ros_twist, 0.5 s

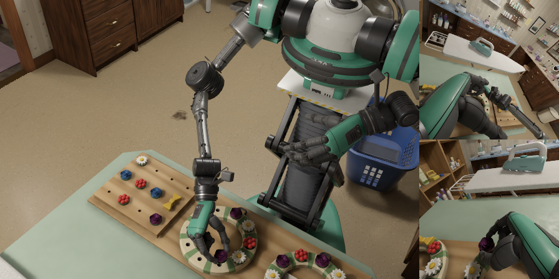R 643 0 84, 13 69 -71, 98 -19 0, 17, tips 16 24 124, 16 68 125, 6 45 63, -10 43 56, -22 42 51. L 432 76 374, -2 -90 -44, -99 -3 12, 96, tips 15 12 123, 21 -106 124, 4 -106 125, -13 -107 122, -28 -104 102. Camera 1141 282 1021, -61 -39 -69, -54 84 1

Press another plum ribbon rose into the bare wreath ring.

right_twist: {linear: {x: 0.004, y: -0.004, z: -0.024}, angular: {x: 0.00, y: 0.00, z: 0.00}}
right_gripper: {position: 0.002}
right_thumb: {thumb_x: 0.000, thumb_y: 0.000, thumb_z: 0.000}
right_index: {index_x: 0.000, index_y: 0.000, index_z: 0.000}
right_middle: {middle_x: 0.000, middle_y: 0.000, middle_z: 0.000}
right_ring: {ring_x: 0.000, ring_y: 0.000, ring_z: 0.000}
right_little: {little_x: 0.000, little_y: 0.000, little_z: 0.000}
left_twist: {linear: {x: 0.000, y: 0.000, z: 0.000}, angular: {x: 0.00, y: 0.00, z: 0.00}}
left_gripper: {position: 0.096}
left_thumb: {thumb_x: 0.000, thumb_y: 0.000, thumb_z: 0.000}
left_index: {index_x: 0.000, index_y: 0.000, index_z: 0.000}
left_middle: {middle_x: 0.000, middle_y: 0.000, middle_z: 0.000}
left_ring: {ring_x: 0.000, ring_y: 0.000, ring_z: 0.000}
left_little: {little_x: 0.000, little_y: 0.000, little_z: 0.000}
